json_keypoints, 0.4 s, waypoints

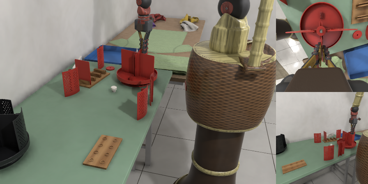R 418 -327 161, -1 0 -100, 87 -50 -1, 2. Base. Camera 376 1228 699, 4 -89 -46, -100 -5 1
{"arm": {"points": [418.8, -327.3, 281.4, 408.6, -321.2, 161.5, 427.7, -332.1, 161.3]}, "base": [0.0, 0.0, 0.000]}

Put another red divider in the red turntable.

{"arm": {"points": [419.4, -326.9, 274.7, 410.4, -321.6, 154.8, 427.7, -331.5, 154.7]}, "base": [0.2, -0.3, 0.000]}
